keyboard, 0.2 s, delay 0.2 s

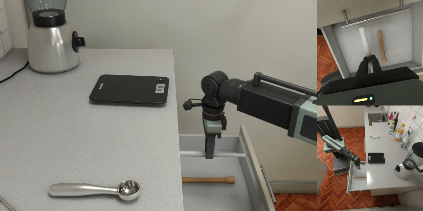R 173 740 989, 0 100 0, 1 0 100, 16. Camera 1418, 0 49 87, 100 -1 0

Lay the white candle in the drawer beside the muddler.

> f20 x8
